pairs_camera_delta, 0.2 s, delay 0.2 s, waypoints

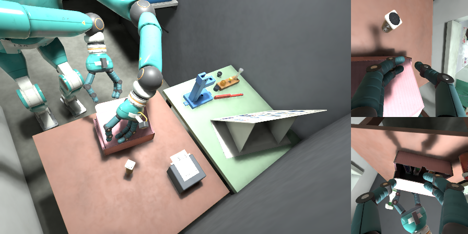R -252 -74 711, 7 95 32, 73 -26 63, 57, tips 0 -37 146, 12 36 146, -12 39 147. L -201 67 655, -54 77 34, -60 -7 -80, 21, tips 0 19 145, 12 -18 147, -12 -20 147. Base. Camera 727, 23 -52 -82

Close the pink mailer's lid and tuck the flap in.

R: position x=+14 y=+2 z=-12 rotation rx=+8.0 ry=-10.7 rz=-11.0 grip=-1 thumb thumb_x=+0 thumb_y=+0 thumb_z=+0 index index_x=+0 index_y=+0 index_z=+0 middle middle_x=+0 middle_y=-2 middle_z=+0 | L: position x=+7 y=+33 z=-1 rotation rx=-0.1 ry=-0.1 rz=-0.1 grip=-1 thumb thumb_x=+0 thumb_y=+0 thumb_z=+0 index index_x=+0 index_y=+1 index_z=+0 middle middle_x=+0 middle_y=+1 middle_z=+0 | base forward=+0 left=+0 turn_left=+0.0
